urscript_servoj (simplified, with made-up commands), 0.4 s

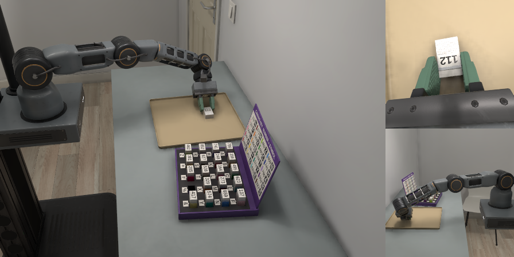R joints -17 84 32 -45 83 -61, 670 43 27, 1 -73 -68, -100 -2 0, 33. Torso joints 525. Base. Camera 383 -1138 804, 15 79 -59, 98 -18 2
servoj([-0.2881, 1.4623, 0.5524, -0.7842, 1.4541, -1.0708])
rq_move(165)
set_torso([0.525])
set_base([0.000, 0.000, 0.0000])

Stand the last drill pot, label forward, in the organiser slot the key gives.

servoj([-0.2679, 1.3238, 0.7168, -0.7361, 1.3890, -0.9645])
rq_move(175)
set_base([0.000, 0.000, 0.0002])
